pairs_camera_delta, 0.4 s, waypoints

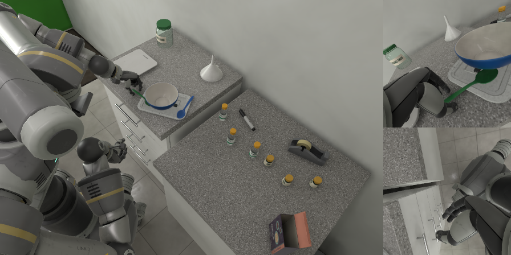R -250 66 933, 17 -48 86, -2 87 49, 26, tips 13 20 105, 18 59 106, 4 59 105, -11 59 102, -23 60 92. L -236 -156 1091, 15 70 70, -70 58 -42, 13, tips 13 -21 104, 13 -57 105, 6 -36 62, -8 -34 55, -18 -33 50. Camera 862, 2 -57 -82

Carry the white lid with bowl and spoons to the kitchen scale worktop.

R: position x=+0 y=+0 z=+0 grip=+1 thumb thumb_x=+0 thumb_y=-1 thumb_z=-1 index index_x=+0 index_y=+0 index_z=+0 middle middle_x=+0 middle_y=+0 middle_z=+0 ring ring_x=+0 ring_y=+0 ring_z=+0 little little_x=+0 little_y=+0 little_z=+0 | L: position x=+0 y=+1 z=+2 grip=-2 thumb thumb_x=+0 thumb_y=-3 thumb_z=+0 index index_x=+0 index_y=+3 index_z=+0 middle middle_x=+0 middle_y=+0 middle_z=-1 ring ring_x=+0 ring_y=+0 ring_z=+1 little little_x=+0 little_y=+0 little_z=+0
